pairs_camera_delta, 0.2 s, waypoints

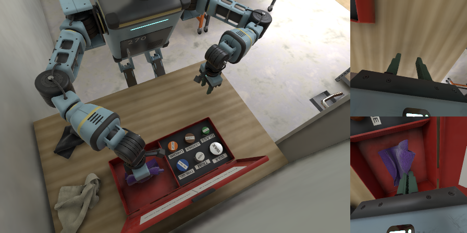R -120 221 736, 6 62 78, 44 68 -58, 3. L 149 -137 930, -5 44 90, -44 -81 38, 41. Base. Camera 1690, 5 -45 -89

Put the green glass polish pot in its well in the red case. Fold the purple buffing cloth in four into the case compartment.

R: position x=-9 y=-22 z=-5 rotation rx=+1.7 ry=-1.0 rz=+0.6 grip=+2 | L: position x=+0 y=+0 z=+0 | base forward=+0 left=+0 turn_left=+0.0
